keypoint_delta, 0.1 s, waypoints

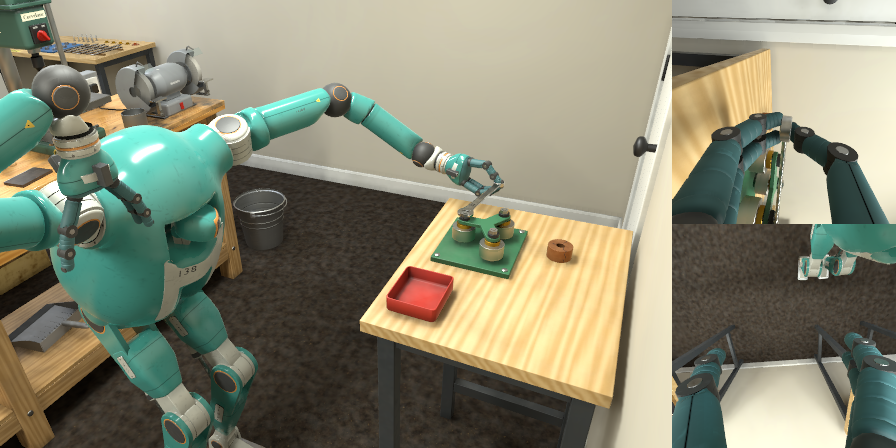R -385 430 732, 0 100 0, 49 0 87, 126, tips 0 -75 146, 12 74 147, -12 74 147. L 395 650 1301, 74 11 -66, 9 -99 -7, 0, tips 0 8 144, 12 -8 146, -12 -9 146. Base. Camera 1591, -3 50 87, 100 5 0

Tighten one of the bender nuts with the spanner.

R501500500499500499499501499 L529500494482500482482500482t500476486i500525485m500528482 B500500500
